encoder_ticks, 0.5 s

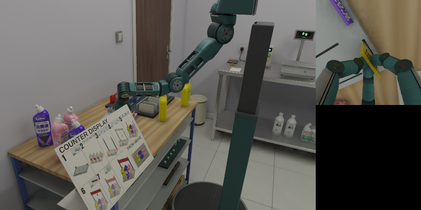R joints -42 38 56 -40 -92 -94, 499 285 77, 0 0 -100, -69 72 0, 1, tips 0 -7 151, 11 6 152, -6 3 152. Torso joints 788. Base. Camera -140 1268 718, 37 -84 -41, -91 -41 2
1567,2478,2689,1592,998,980,1,0,-7,151,11,6,152,-6,3,152,788,0,0,2048

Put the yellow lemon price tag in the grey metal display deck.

1569,2479,2677,1594,1008,987,17,0,12,140,-15,-9,133,19,-10,132,788,0,0,2048
